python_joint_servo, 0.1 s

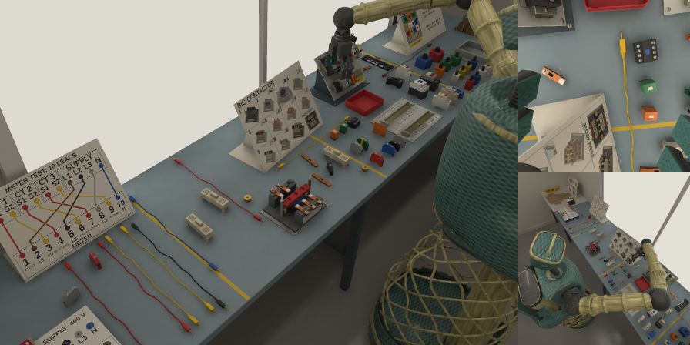R joints 119 35 63 97 -67 -78 -14, 776 -134 246, 0 1 -100, -93 38 0, 110. Torso joints 630. Base. Camera -259 1376 1298, 52 -53 -67, -71 -70 0
arm.servo_j([2.075, 0.616, 1.098, 1.685, -1.175, -1.369, -0.251])
arm.gripper.move(0.110)
torso.move(0.630)
base.move(0.000, 0.000, 0.000)

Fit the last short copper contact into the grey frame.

arm.servo_j([2.057, 0.612, 1.096, 1.565, -1.175, -1.410, -0.340])
torso.move(0.631)
